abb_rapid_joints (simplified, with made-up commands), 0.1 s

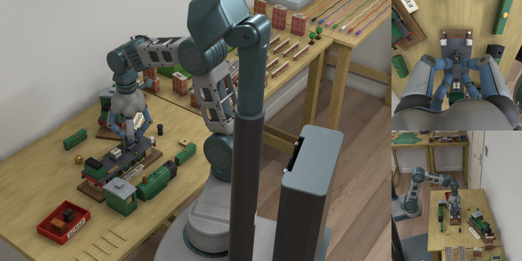R joints 85 -72 12 106 0 61 -133, 425 -250 119, 0 0 -100, -49 87 0, 30, tips 0 -24 157, 24 0 157, 0 25 156, -24 0 157. Torso joints 576. Base. Camera -258 888 1121, 30 -74 -60, -93 -37 -1
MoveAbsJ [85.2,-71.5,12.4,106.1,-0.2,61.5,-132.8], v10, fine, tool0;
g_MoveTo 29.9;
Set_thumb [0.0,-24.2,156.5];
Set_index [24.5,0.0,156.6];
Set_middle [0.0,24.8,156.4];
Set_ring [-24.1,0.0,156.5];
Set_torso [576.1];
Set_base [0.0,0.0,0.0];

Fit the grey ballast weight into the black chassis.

MoveAbsJ [85.2,-71.7,13.3,107.0,0.0,59.6,-132.8], v80, fine, tool0;
g_MoveTo 15.1;
Set_thumb [0.0,-18.3,154.0];
Set_index [14.4,0.0,151.9];
Set_middle [0.0,15.7,152.3];
Set_ring [-14.7,0.0,152.7];
Set_base [-0.1,0.0,0.0];
